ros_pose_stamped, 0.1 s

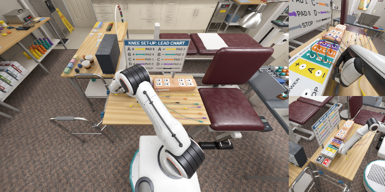R 647 240 42, 41 0 -91, 0 -100 0, 0, tips 25 58 155, 27 73 156, 9 61 97, -14 57 86, -30 57 78. Base. Head 0 54. Camera 15 158 864, 58 0 -81, 0 -100 0
pose: {position: {x: 0.6472, y: 0.2398, z: 0.0422}, orientation: {x: -0.978, y: -0.002, z: -0.209, w: 0.002}}
gripper: {position: 0.0000}
thumb: {thumb_x: 0.0252, thumb_y: 0.0576, thumb_z: 0.1548}
index: {index_x: 0.0273, index_y: 0.0735, index_z: 0.1565}
middle: {middle_x: 0.0089, middle_y: 0.0610, middle_z: 0.0968}
ring: {ring_x: -0.0138, ring_y: 0.0571, ring_z: 0.0865}
little: {little_x: -0.0297, little_y: 0.0569, little_z: 0.0776}
base: {forward: 0.0000, left: 0.0000, turn_left: 0.000}
head: {pan: 0.001, tilt: 0.951}

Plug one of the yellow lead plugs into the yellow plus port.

gripper: {position: 0.0005}
thumb: {thumb_x: 0.0278, thumb_y: 0.0777, thumb_z: 0.1426}
index: {index_x: 0.0306, index_y: 0.0546, index_z: 0.1436}
middle: {middle_x: 0.0089, middle_y: 0.0610, middle_z: 0.0928}
ring: {ring_x: -0.0138, ring_y: 0.0581, ring_z: 0.0825}
little: {little_x: -0.0297, little_y: 0.0579, little_z: 0.0746}
